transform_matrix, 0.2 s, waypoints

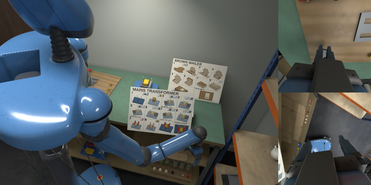R 589 -241 907, 0 0 -100, 0 -100 0, 94. L 66 763 929, 0 2 -100, 58 -81 -2, 15. Base. Camera 34 -693 1936, 31 69 -65, 93 -38 4
right matrix: 1.000 0.000 0.000 0.589 0.000 -1.000 -0.001 -0.241 0.000 0.001 -1.000 0.907; gripper: 0.094
left matrix: 0.814 0.580 -0.004 0.066 0.580 -0.814 0.023 0.763 0.010 -0.021 -1.000 0.929; gripper: 0.015
base: 0.000 0.000 0.000

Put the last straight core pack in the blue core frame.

right matrix: 1.000 0.000 -0.001 0.590 0.000 -1.000 0.000 -0.242 -0.001 0.000 -1.000 0.906
left matrix: 0.793 0.609 0.005 0.124 0.607 -0.792 0.057 0.738 0.039 -0.042 -0.998 0.938; gripper: 0.000
